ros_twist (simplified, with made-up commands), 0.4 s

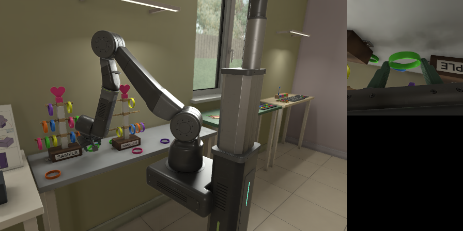R 571 143 57, 55 -37 -74, 24 93 -29, 60. Base. Camera -419 636 522, 63 -73 -27, -75 -66 3

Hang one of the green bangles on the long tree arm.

twist: {linear: {x: 0.000, y: -0.018, z: 0.025}, angular: {x: -0.60, y: 0.31, z: 0.27}}
gripper: {position: 0.055}
cmd_vel: {linear: {x: 0.000, y: 0.000}, angular: {z: 0.000}}
